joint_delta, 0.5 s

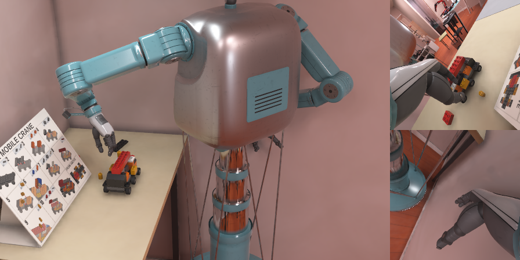R joints -50 14 -4 123 -2 -52 -10, 93 -275 -11, -28 -30 -91, 87 33 -38, 96, tips 15 -12 123, 21 106 124, 4 106 125. L joints 57 65 -89 94 -80 86 43, 270 376 108, 0 0 -100, 95 30 0, 16, tips 15 -25 124, 15 -68 125, 6 -44 74. Torso joints 436. Base. Camera -1194 1030 982, 72 -52 -45, -59 -81 -1

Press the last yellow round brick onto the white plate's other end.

Rt500500500i500500500 L409568554394695314647499t500500500i500500500m500500500 B500500500
